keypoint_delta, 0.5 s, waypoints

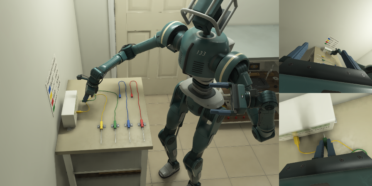R -307 1091 1272, -42 91 -3, -9 0 100, 12. L 307 683 820, -99 7 12, 9 -34 94, 110. Base. Camera 1144, 2 63 78, 100 -3 0

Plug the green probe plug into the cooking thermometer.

R488501500497498512499498488 L500501500 B500500500
